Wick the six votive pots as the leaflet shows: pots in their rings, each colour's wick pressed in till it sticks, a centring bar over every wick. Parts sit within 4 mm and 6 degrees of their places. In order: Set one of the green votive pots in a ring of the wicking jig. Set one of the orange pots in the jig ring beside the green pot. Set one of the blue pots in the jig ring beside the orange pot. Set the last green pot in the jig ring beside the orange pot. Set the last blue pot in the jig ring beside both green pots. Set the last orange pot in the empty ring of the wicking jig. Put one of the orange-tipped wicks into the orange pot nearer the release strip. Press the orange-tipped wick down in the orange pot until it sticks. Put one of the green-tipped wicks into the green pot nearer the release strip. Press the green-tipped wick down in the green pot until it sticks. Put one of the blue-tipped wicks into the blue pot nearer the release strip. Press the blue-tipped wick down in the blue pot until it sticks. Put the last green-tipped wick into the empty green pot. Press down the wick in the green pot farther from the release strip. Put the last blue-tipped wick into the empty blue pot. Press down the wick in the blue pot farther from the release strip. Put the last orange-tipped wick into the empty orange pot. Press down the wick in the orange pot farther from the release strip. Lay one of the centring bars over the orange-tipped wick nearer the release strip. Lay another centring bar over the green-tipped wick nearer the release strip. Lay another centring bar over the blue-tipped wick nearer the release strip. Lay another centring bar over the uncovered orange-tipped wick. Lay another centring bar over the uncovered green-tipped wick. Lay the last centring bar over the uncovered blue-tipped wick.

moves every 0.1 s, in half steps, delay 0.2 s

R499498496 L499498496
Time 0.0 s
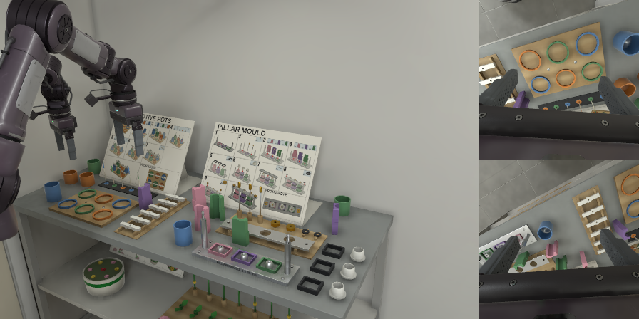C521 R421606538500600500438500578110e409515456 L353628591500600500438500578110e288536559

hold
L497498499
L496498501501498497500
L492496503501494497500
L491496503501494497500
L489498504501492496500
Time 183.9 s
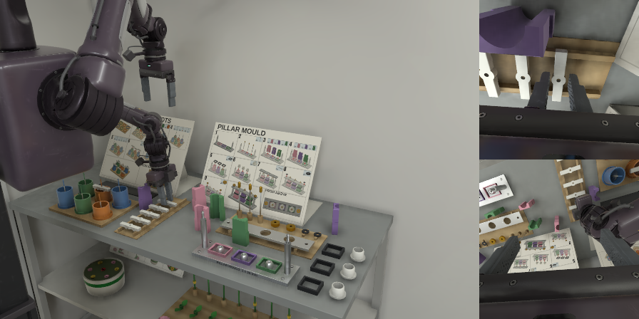C521 R437583578500600500426500567110e439493496 L431680600511599494551500586024e360572597

L499498496500500500493
L499498496500500500504
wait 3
L500486498
L500466498
L498442498e492466510
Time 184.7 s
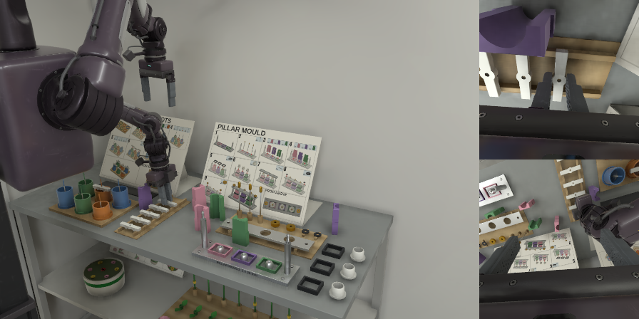C521 R437583578500600500426500567110e439493496 L431680600511599493551500586018e360572597

L494420499
L482410503
L461414509
L438432517
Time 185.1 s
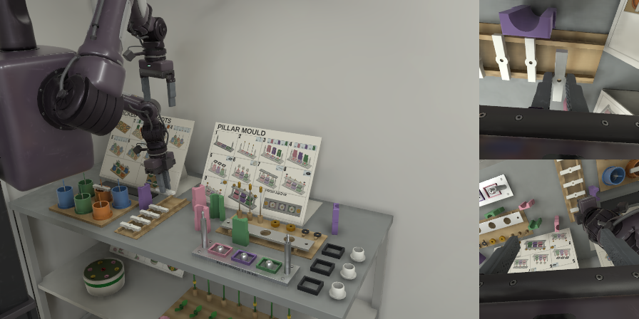C521 R437583578500600500426500567110e439493496 L430666600511599494550500586018e356565599

L417460525
L407482528
L404494529e420486494
L404498529
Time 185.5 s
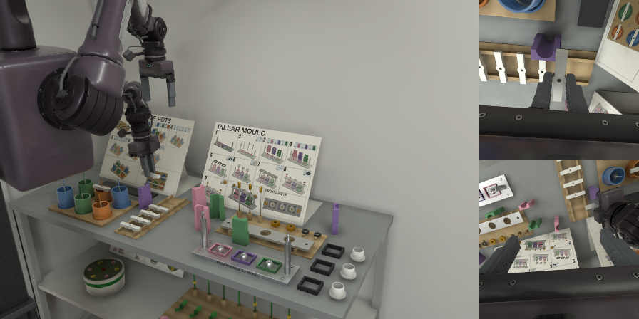C521 R436583578500600500426500567110e439493496 L415654605511599494550500586018e341558601

L403500527
L403502527
L404502529
L402500529
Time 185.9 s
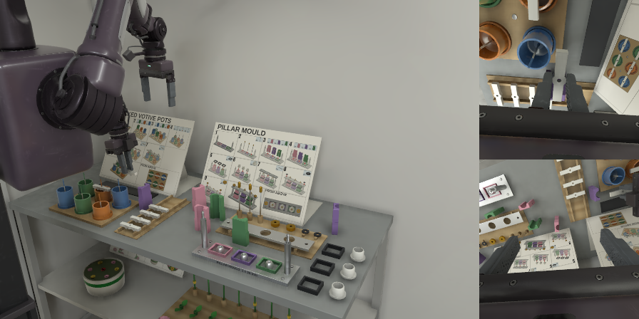C521 R436583578500600500426500567110e439493496 L393654612511599493551500586018e322555598

L402500529
L405500529
L409500528
L419500524
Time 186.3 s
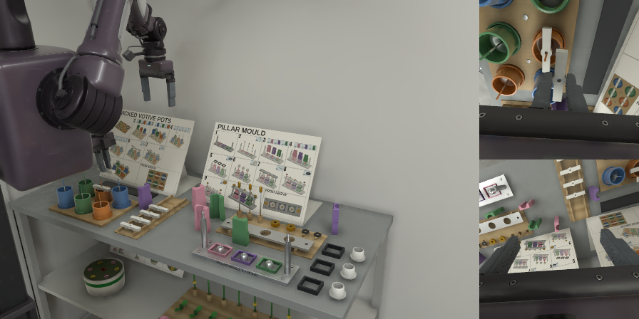C521 R436583578500600500426500567110e439493496 L371655619511599493551500586018e306555591

L432500518
L446498515
L461498511
L476498504
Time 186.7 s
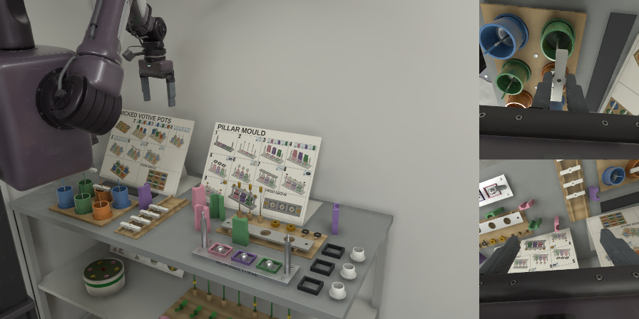C521 R436583578500600500426500567110e440493496 L354655624511599493550500586018e296554585

L490498500
hold
hold
L502502498
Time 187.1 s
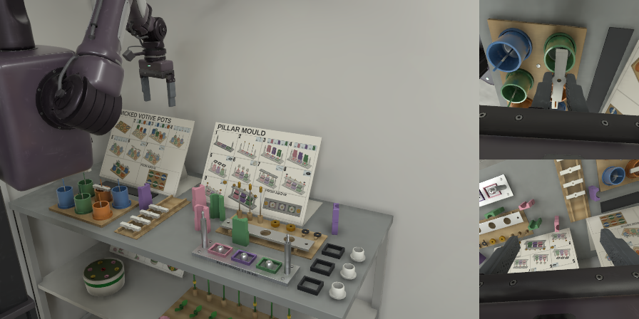C521 R437583578500600500426500567110e440493496 L350655625511599493550500586018e294554583

L501506496
L499508496
L499512496
L502520498
L502528498
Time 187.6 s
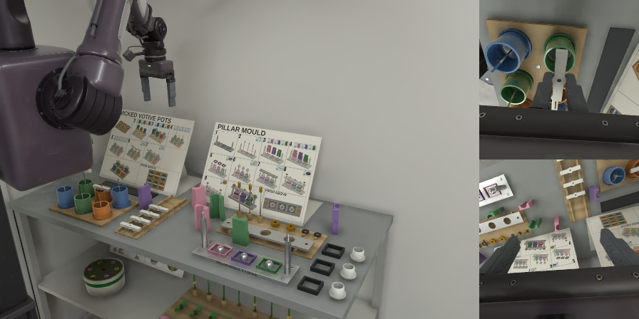C521 R437583578500600500426500567110e440493496 L350656625511599493551500586018e294554583

L500532498
L499534496
L499528496
L499520496
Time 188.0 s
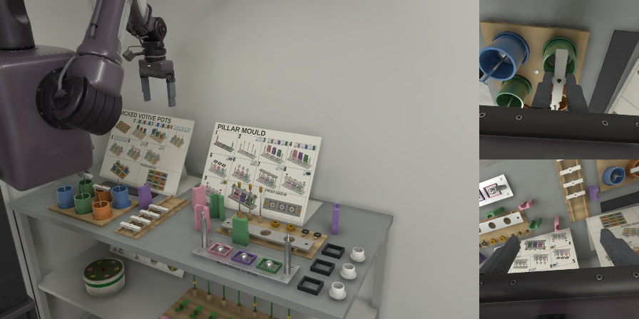C521 R437583578500600500426500567110e440493496 L350663625511599493551500586018e296556585

L500510498
hold
hold
L499498496500500500513
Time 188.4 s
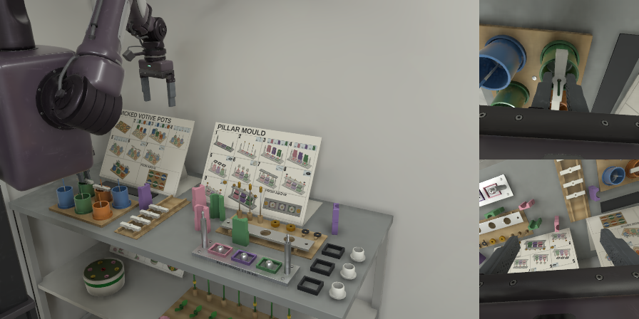C521 R436583578500600500426500567110e440493496 L350668625511599493551500586018e298557586

hold
hold
hold
hold
L502496498
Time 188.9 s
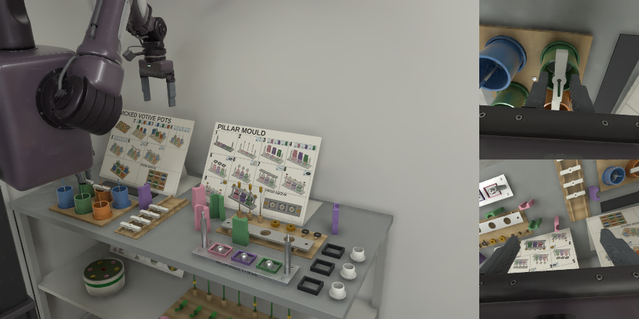C521 R437583578500600500426500567110e440493496 L350668625511599493551500586031e298557586

hold
hold
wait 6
Le502510498
hold
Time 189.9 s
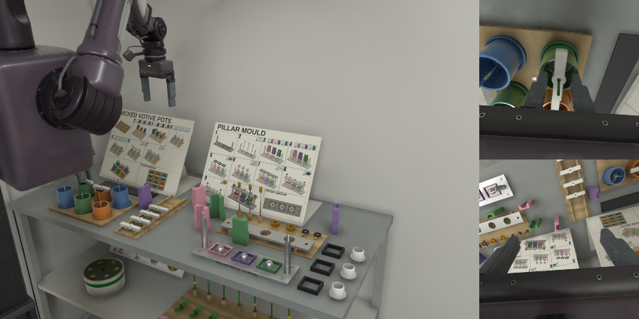C521 R436583578500600500426500567110e440493496 L350668625511599493551500586031e298557586

Le502512498
L502490500502500500500
L497472496
L503446495
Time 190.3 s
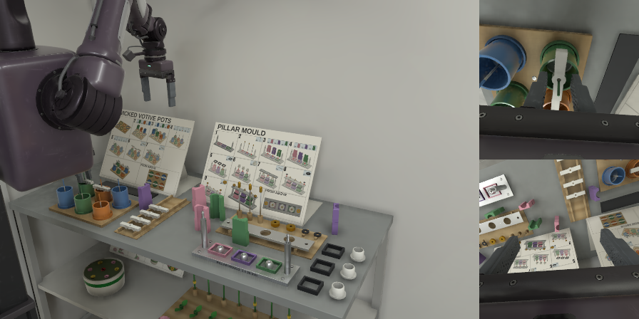C521 R436583578500600500426500567110e439493495 L350668625511599494551500586031e297558585

L507422493
L520420486
L554448470
L584480457
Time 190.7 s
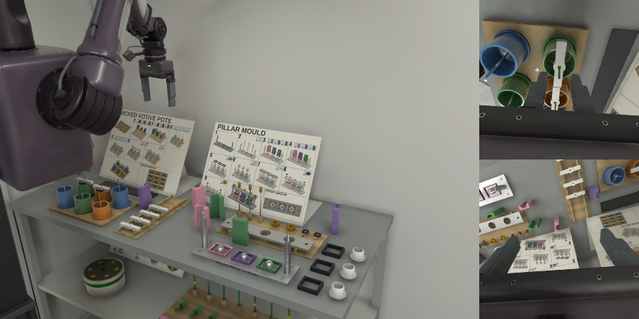C521 R436583578500600500426500567110e440493496 L350660625511599494551500586031e294556583

L597498451
L599502450
L597502451
L597502449
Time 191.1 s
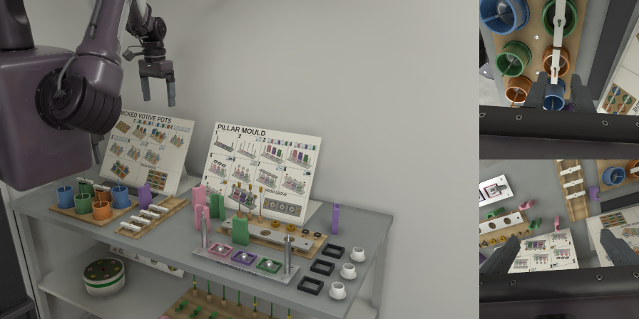C521 R437583578500600500426500567110e440493496 L366651617511599494550500586031e299557587

L597502449
L595502449
L595502449
L597502451
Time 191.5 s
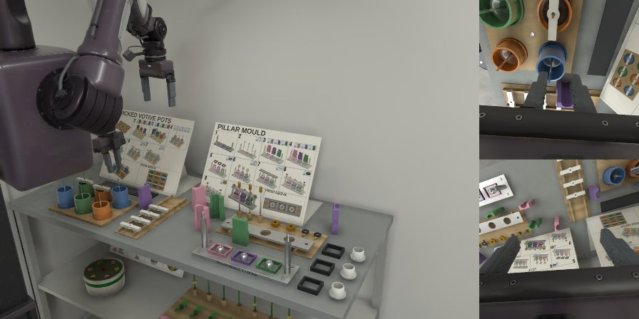C521 R436583578500600500426500567110e439493496 L388652607511599494551500586031e312562594

L597504451e594516518
L591514454
L580534458
L563552465
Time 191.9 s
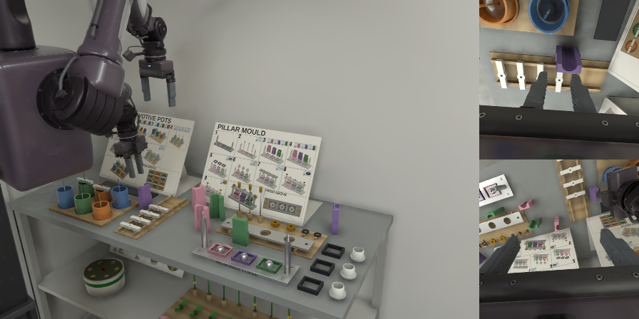C521 R437583578500600500426500567110e439493496 L409653597510599494550500586031e331567599

L539560477
L518558489
L505546495
L500530498
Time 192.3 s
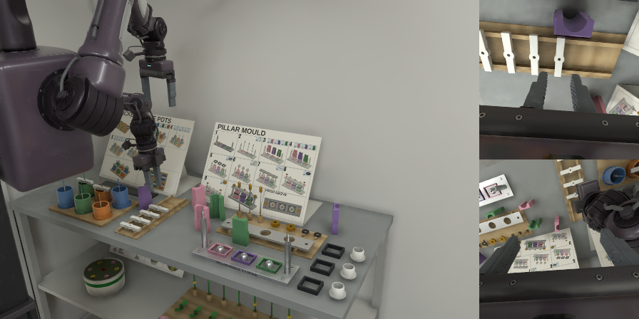C521 R437583578500600500426500567110e439493496 L424663590510599494551500586031e346574599

L500514498
hold
hold
L499498496
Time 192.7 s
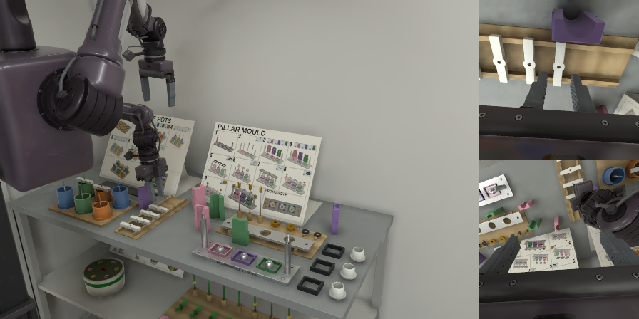C521 R436583578500600500426500567110e439493496 L425671590511599494550500586031e348577597

L499502496
L499516496
L499528496
L499532496
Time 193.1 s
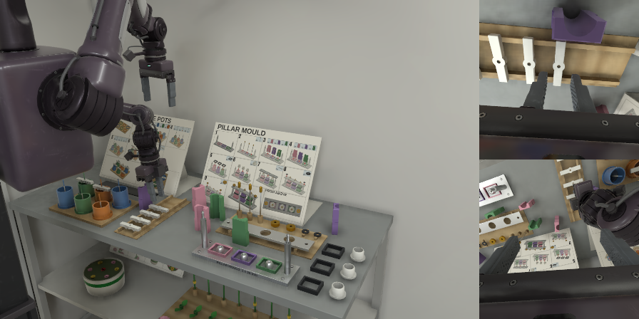C521 R437583578500600500426500567110e439493496 L425671590511599494550500586031e348577597

L500532498
L500524498
L499516496
hold
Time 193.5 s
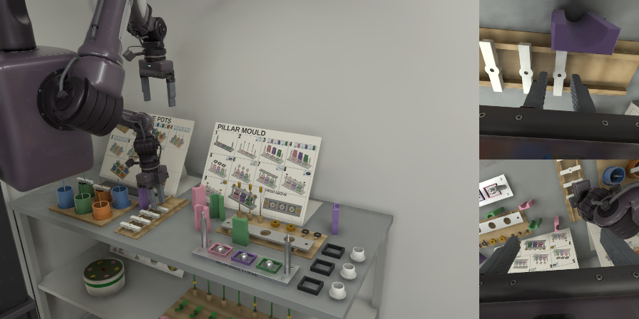C521 R437583578500600500426500567110e439493496 L425678590511599494551500586031e349580596

L500500498
hold
hold
L500498498500500500481
hold
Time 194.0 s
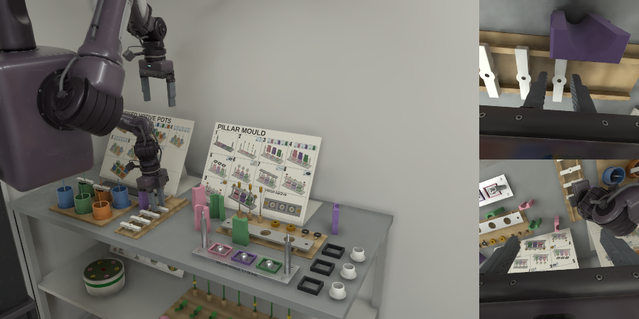C521 R437583578500600500426500567110e439493496 L425681590511599494551500586031e349581596

hold
hold
hold
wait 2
L499498496500500500493
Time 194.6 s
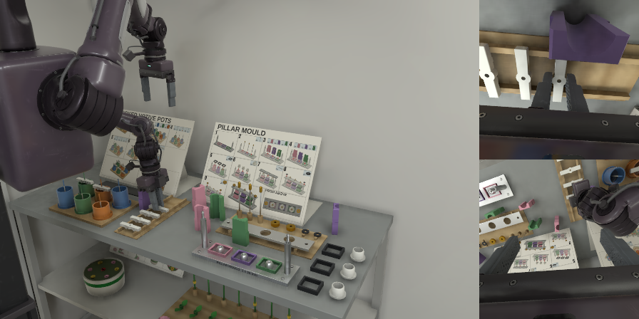C521 R437583578500600500426500567110e439493496 L425681590511599493551500586018e349581596

L499498496500500500504
hold
L500492498
L500472498
L502446498e500472510
L500424498
L492410499
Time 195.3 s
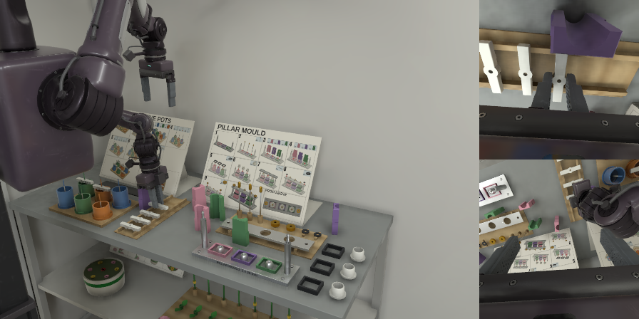C521 R437583578500600500426500567110e439493496 L425678590511599493551500586018e349580596

L474406504
L454416514
L429442524
L412468529
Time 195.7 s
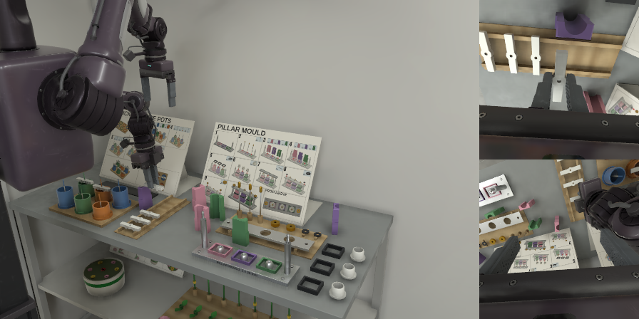C521 R437583578500600500426500567110e439493496 L422660590511599494550500586018e343572599

L408490532
L414500529
L427502523
L440502518
